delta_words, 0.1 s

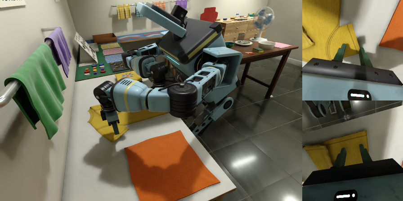R 23 522 733, 0 100 1, 34 1 -94, 41. L -197 522 539, 2 100 0, 34 0 -94, 41. Base. Camera 1349, -3 56 83, 100 5 0

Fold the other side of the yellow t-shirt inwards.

R right 9 down 7 near 16 tipaway 0 L left 16 down 10 away 5 tipaway 0 B500500500
